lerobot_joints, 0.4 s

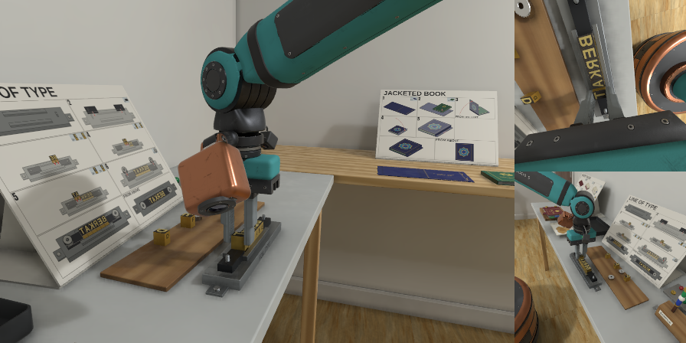R joints 21 -3 118 0 66 -117, 554 -193 49, 0 0 -100, -100 -9 0, 21. Camera 330 274 262, 38 -90 -22, -92 -39 1
{"j1.pos": 21.3, "j2.pos": -3.5, "j3.pos": 117.5, "j4.pos": -0.1, "j5.pos": 66.0, "j6.pos": -116.7, "grip.pos": 19}

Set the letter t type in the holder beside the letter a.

{"j1.pos": 21.3, "j2.pos": -3.2, "j3.pos": 118.3, "j4.pos": -0.1, "j5.pos": 64.9, "j6.pos": -116.7, "grip.pos": 0}
